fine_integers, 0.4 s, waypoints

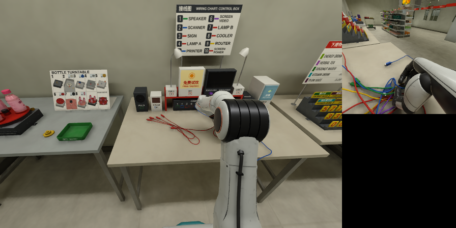R 630 -262 21, 34 -38 -86, -74 -67 0, 4, tips 24 48 155, 25 86 157, 9 62 105, -14 57 94, -31 56 85. Base. Head -3 37. Camera 29 151 622, 80 -4 -60, -5 -100 0
63044,-26213,2116,25963,-11539,7112,409,2438,4832,15497,2522,8552,15678,919,6189,10475,-1398,5667,9351,-3059,5571,8451,0,0,0,-513,6441

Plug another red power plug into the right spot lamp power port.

63049,-26199,2166,25983,-11519,7122,0,2438,5332,15497,2622,8052,15678,912,6207,10506,-1400,5671,9368,-2993,5579,8412,25,0,-1,-512,6444
